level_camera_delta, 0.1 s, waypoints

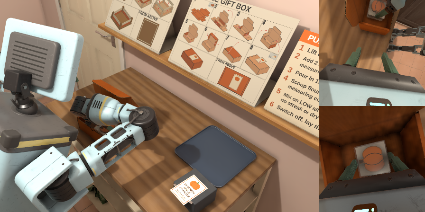R -253 911 976, 33 86 38, 75 0 -66, 89. L -434 778 1141, 35 88 -31, -66 0 -75, 60. Base. Camera 1815, 0 63 78, 100 0 0

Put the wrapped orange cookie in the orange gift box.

R500501500500500501515 L501500500 B500500500
